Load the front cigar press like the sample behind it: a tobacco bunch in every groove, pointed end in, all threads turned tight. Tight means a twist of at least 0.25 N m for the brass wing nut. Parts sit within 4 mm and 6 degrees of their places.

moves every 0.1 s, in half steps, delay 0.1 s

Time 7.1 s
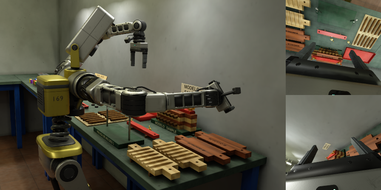C511 R585560556544517588560567457110e492553485 L492537645500600500448500585110e428497674

R454566496442446450500e516504512 Le500500502
R456566486447444455500e518502512
R450572474441434452500e521500515
R451570462442432456500e519496517 Le500498502
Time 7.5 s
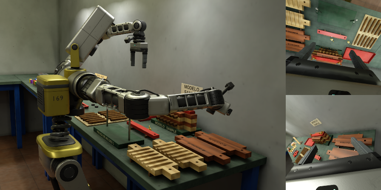C511 R576573555520542588591525467110e496554488 L492537645500600500448500585110e428497674

R460554460454444469500e515494514 Le500502502
R467542458462450477500e514498509
R472534453465454482500e514494511 Le500504500
R474528453468456487500e512494511
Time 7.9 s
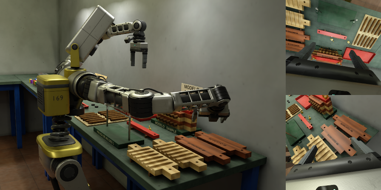C511 R567585545497569573600497506110e498553490 L492537645500600500448500585110e428497675

R476518453473460492500e512494511
R480514454477466495500e510492508
R483508459480470496500e506490508 Le500498502
R484504464482474498500
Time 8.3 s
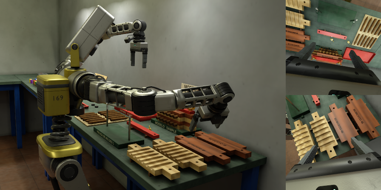C511 R561589534482583553592496538110e500551492 L492537645500600500448500585110e428497675

R487502468486478499500
R489500475490484500500
R492500482492488500500
R496500489494492501500
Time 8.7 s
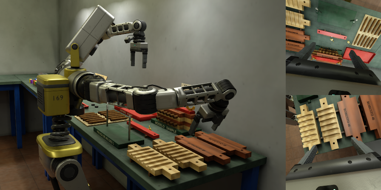C511 R559589528476587543587499550110e501550493 L492537645500600500448500585110e428497675

R499500496
hold
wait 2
L504502501500502498500
L508506500503506497500
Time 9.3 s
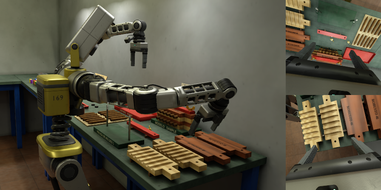C511 R558589527475588541586500552110e502550493 L492537645500600500448500585110e428497675

L514510501505508495500
L520512500510512492500
L527514500513518489500
L533518499513522487500
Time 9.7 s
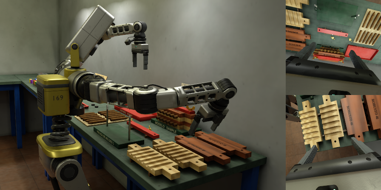C511 R558589527475588541586500552110e502550493 L496539645505600505455498589110e430497674

L539520499516528485500
L544520496520532482500e517512498
L549518491523538481500e521514499
L554516486523544479500e520512494
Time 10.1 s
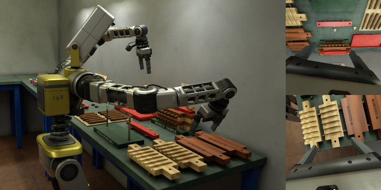C511 R558589527475588541586500552110e502550493 L505544644520597516476489596110e434500673

L560514479526548477500e520512492
L562512469530552476500e523514491
L565508459533558473500e523516491
L564502445535564471500e523518491
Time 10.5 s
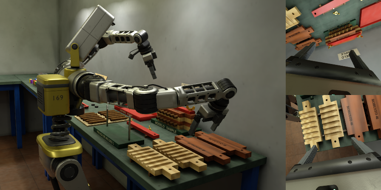C511 R558589527475588541586500552110e502550493 L518547638544587523510470595110e439503671

L562496432538568470500e525518489
L558490417540572468500e525520487
L549486400543576465500e525522489
L540478386542578460500e525522489
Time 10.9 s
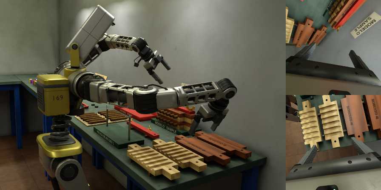C511 R558589527475588541586500552110e502550493 L532545621573566514544438565110e444507668

L530468378541576456500e523522489
L517458371537576453500e521522490
L503450369534574448500e518522494
L489442377529572445500
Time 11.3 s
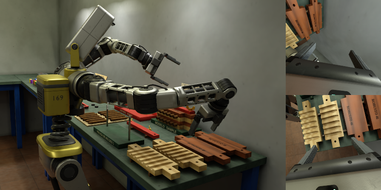C511 R558589527475588541586500552110e502550493 L537538594590538480541410515110e449512665

L478440388523570446500
L470442405520566449500e508518508
L465454429518562455500e504512509
L464470451519556461500e501512513
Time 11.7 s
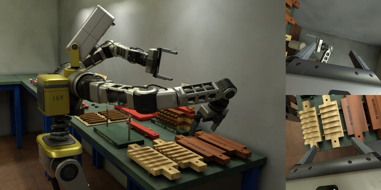C511 R558589527475588541586500552110e502550493 L531525570579510439501401485110e451515666

L464488469522552468500e501512515
L465508484526548475500
L466528496533544479500e499510514
L467546509539542482500e501512513
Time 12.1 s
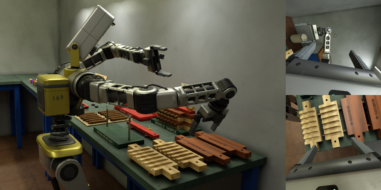C511 R558589527475588541586500552110e502550493 L523525564551509415471408473110e451517669

L471564520544538485500e502512511
L475576527548534486500e503512507
L480584534552532487500e505514503
L485586538554528486500e508514500
